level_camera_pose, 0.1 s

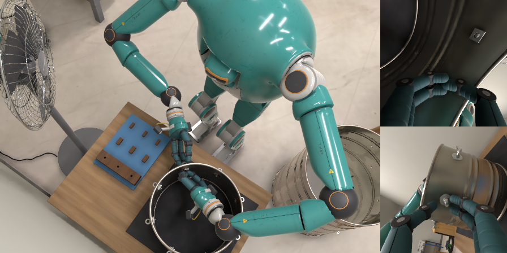R 31 1116 307, 22 -1 -98, -34 94 -8, 23, tips 0 -21 145, 12 20 146, -12 19 146. L 27 1122 270, -51 41 76, -58 -82 5, 0, tips 0 6 128, 12 0 128, -12 -1 128. Base. Camera 1253, 4 93 36, 100 -4 0
R508779327522499402466594492023t500500500i500500500m500500500 L507781317449541576442418505000t500500500i500500500m500500500 B500500500

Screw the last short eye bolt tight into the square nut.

Lt500498499i500501501m500500501
